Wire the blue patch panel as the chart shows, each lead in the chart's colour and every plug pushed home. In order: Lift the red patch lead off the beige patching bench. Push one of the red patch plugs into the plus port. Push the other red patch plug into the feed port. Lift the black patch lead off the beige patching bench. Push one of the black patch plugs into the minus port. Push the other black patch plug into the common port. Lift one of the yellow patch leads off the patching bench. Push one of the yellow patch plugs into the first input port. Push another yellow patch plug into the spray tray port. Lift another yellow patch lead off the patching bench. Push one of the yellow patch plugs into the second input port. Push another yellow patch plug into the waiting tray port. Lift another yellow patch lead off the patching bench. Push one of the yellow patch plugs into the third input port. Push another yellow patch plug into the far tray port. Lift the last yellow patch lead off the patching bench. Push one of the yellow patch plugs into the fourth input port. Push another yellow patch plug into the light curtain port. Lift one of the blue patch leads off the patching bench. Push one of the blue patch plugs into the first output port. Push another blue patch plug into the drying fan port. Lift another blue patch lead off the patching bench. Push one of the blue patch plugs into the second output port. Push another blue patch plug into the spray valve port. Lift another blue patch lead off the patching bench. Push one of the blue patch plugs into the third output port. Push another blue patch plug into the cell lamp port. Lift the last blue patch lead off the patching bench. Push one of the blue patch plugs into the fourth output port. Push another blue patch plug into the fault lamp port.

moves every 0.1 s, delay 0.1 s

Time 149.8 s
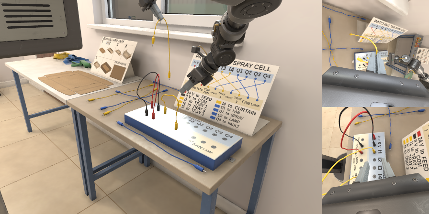C524 R525578464447577536556500583036e550492383 L501512529554579472546444431002e408456515

L504479455494511501500
L508484453494511501500
L510486453493511500500
L512489455493511500500
L515491457493511500500
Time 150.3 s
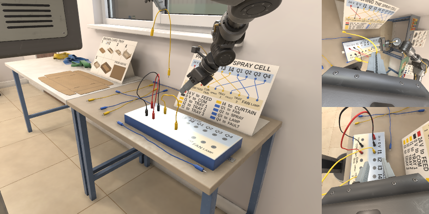C524 R525578464447577536556500583036e550492383 L503503508547576456534438430002e411453513

L516495463494511500500
L515499468494511500500
L512505475495509500500
L509510480497506500500
L503514482498503500500
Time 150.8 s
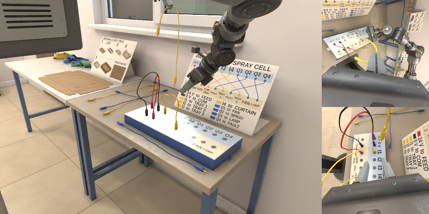C524 R525578464447577536556500583036e550492383 L511501490537571440521430431002e423452506

L499515481
L496514480
L496513479
L497513478
L497513478
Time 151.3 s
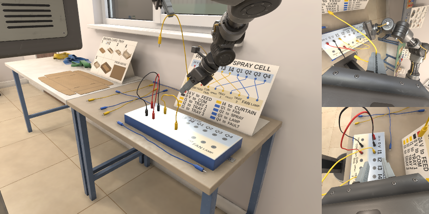C524 R525578464447577536556500583036e550492383 L511509480536570438520429432002e422459509

L497513478
L497513479
L497512481
L497509484
L498507488
